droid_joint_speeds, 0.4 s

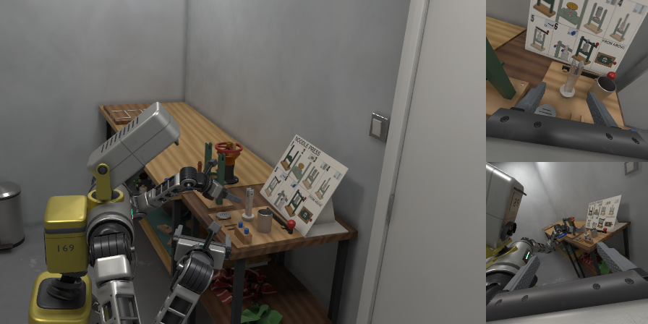R joints 7 50 48 124 -40 85 -17, 275 -269 1110, 25 97 -7, 95 -26 -15, 110. L joints 20 45 -5 130 -162 86 40, 501 348 936, 84 23 -48, 27 -96 1, 78. Torso joints 295. Base. Camera 41 -1432 1746, 25 91 -34, 97 -24 7

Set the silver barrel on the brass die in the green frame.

[-0.01, -0.01, 0.00, 0.01, -0.01, 0.01, -0.01, 0.00, 0.93, -0.31, -1.04, -0.60, -0.09, 0.34, 0.38, 0.29, 0.005, 0.000, 0.000, 0.000]
